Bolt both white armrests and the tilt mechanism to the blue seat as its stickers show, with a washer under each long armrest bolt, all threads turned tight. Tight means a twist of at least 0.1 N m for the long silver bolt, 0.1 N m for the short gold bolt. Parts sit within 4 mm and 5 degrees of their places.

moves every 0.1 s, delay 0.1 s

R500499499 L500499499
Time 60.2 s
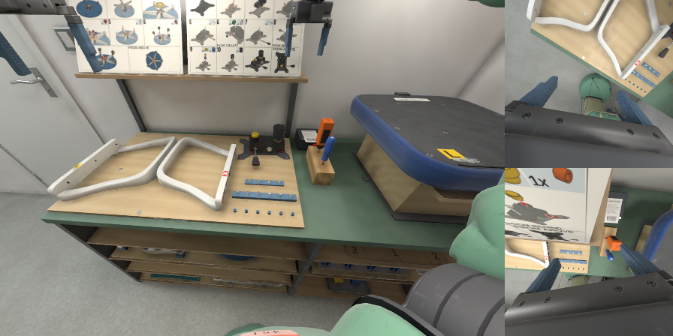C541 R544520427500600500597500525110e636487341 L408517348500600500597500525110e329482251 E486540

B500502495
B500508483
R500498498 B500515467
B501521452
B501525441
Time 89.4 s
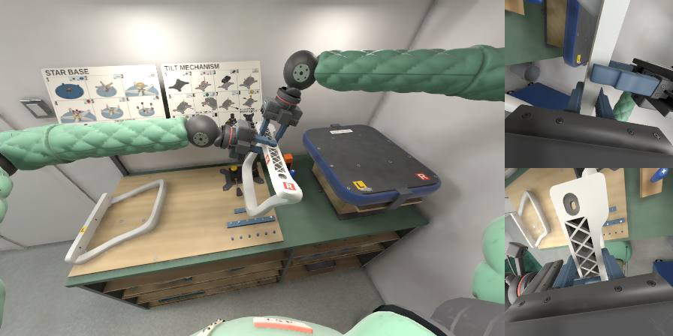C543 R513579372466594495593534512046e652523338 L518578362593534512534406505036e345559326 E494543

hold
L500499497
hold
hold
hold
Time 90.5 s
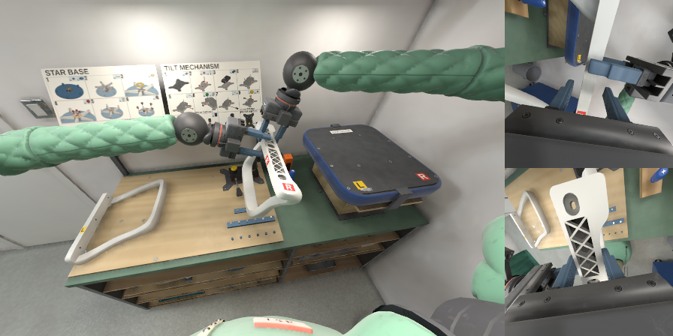C543 R513579372466594495593534512046e652522338 L508575361593534512534406504055e336560316 E494543

R502496501 L466498501499500503500e482508475
R515494509 L458509506499500506500e478508470
R530490518500500500500 L449519508499500509500e476509465
R544487524500500499500 L444525506499500510500e477509462
R552481527501501499500 L442526503499500510500e477505460
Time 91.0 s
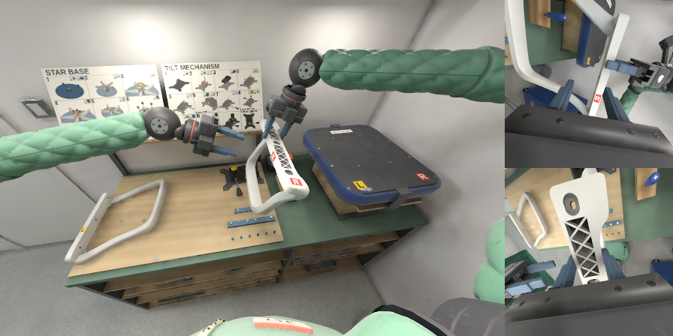C543 R522577378468594494594533512046e659524332 L485579364589544512544410506055e323562296 E494543

R553477526 L443527501499500510500e481503463
R550472526501501500500 L443529500498500510500e484503465
R545464527501500499500 L442529499498500511500e485499466
R541458527501500498500 L442530499498499511500e487497468
R543458525501501498500 L440530499499499511500
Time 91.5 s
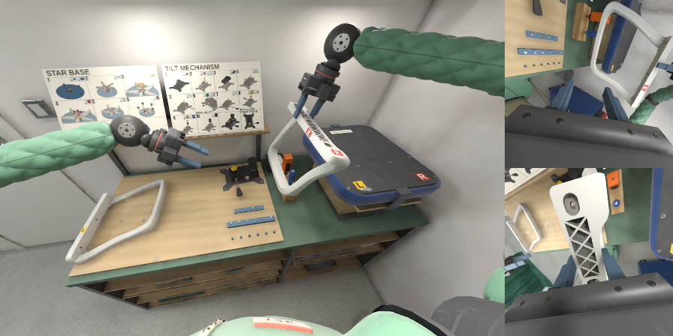C543 R548563393471596494595529513046e667524323 L453595365579560510560420509055e312561275 E494543

R548461521502501498500 L440530497499500511500
R553467515502500498500e509496486 L441529496498500511500
R557471511501500498500e509498486 L443528497498500511500
R562476509501500497500e510503486 L442529497498500512500
R562482507501500496500e510504486 L442529497499500512500
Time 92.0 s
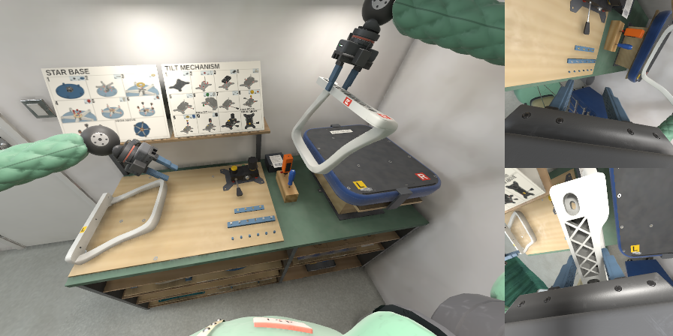C543 R576546403477597496596523513046e673523313 L421612364566575509574434511055e308560257 E494543

R562487506501500496500e510504485 L442529498499499512500
R565490505501500496500e511505483 L440530498498499512500
R564492504501501496500e510507485 L441528497498500511500
R564494502501501496500e509507486 L442528497499500511500
R566495502501500495500e508507487 L440529497499500512500
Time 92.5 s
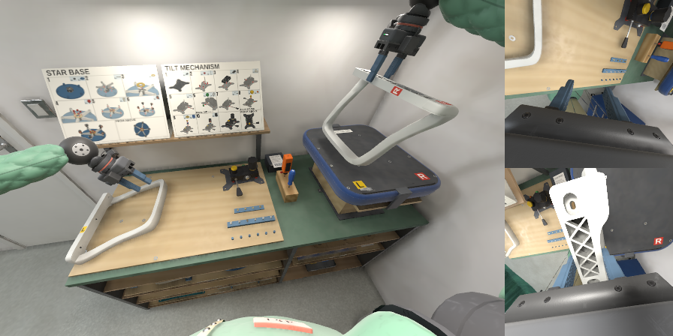C543 R610542407486599497598514514046e680526302 L389628363549587507586451513055e306559246 E494543

R565496502501500495500e507507488 L440529497498500511500
R564496502501500496500e505504491 L440528497498499511500
R564497503501500496500 L440529497499499511500
R563497502500500495500 L442527498499500510500
R564498502500500495500 L441528498499500510500
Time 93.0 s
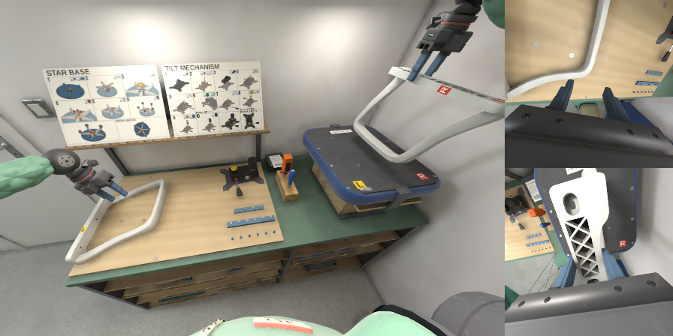C543 R645542409496600500599504516046e684530295 L357644361531595504594469515055e305559241 E494543

R564499502501500496500e502503496 L441528498499500510500
R563500502501500496500e501501497 L442528497499500510500
R565502501501501495500e500499500 L440528497499499510500
R561505502500501496500e498500504 L442526497499499509500
R553507502500500497500e498502504 L449524498499500508500
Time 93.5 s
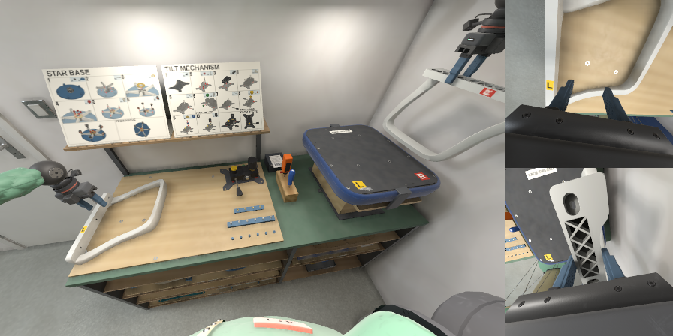C543 R680544411504600501599496516046e686533291 L324660360514599502598486516055e305561241 E494543

R542509501500500497500e498501504 L459520498500500506500
R523505500e497498506 L476511499
R507499499 L491503499500500502500
L499498499500500501500
hold
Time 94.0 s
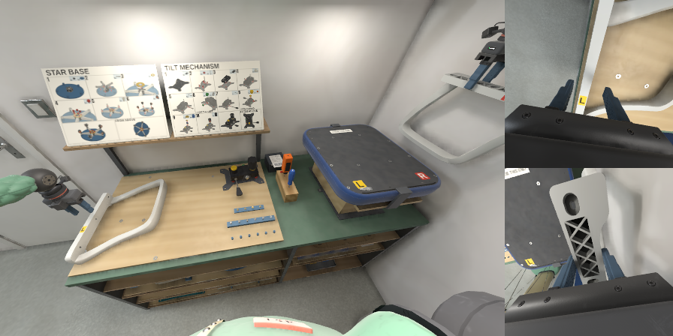C543 R695548411506600501598494516046e686533290 L310666360506600501598494516055e305561242 E494543

hold
hold
R498496498500500498500 L500500501
L499500502
hold
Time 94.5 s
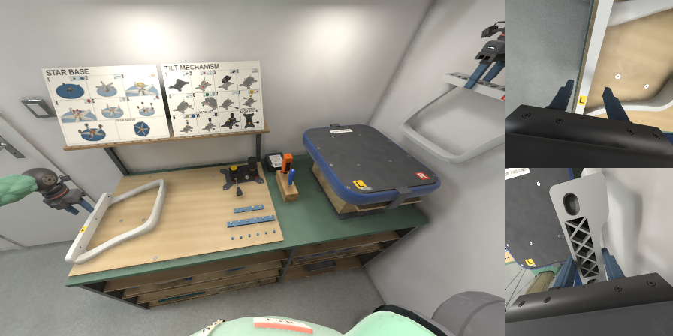C543 R695548411507600501598493516046e686533290 L310666360506600501598494516055e305562243 E494543

hold
hold
R498510498
R497525499499500499500
R498536499
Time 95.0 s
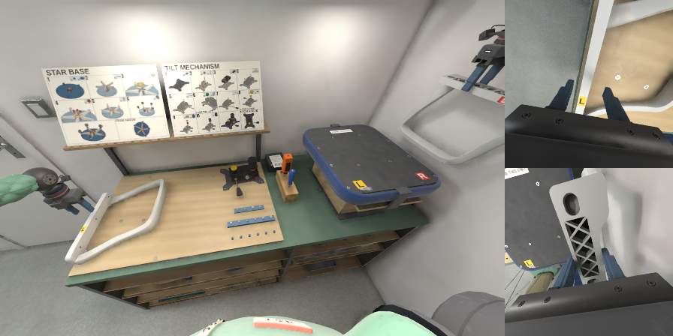C543 R694553412507600502598493517046e687535289 L310666360506600501598494516055e306562243 E494543

R499540499
R500540498e501507500
R499539497e500504502
R499538497 Le501501508
R499539497499500500500
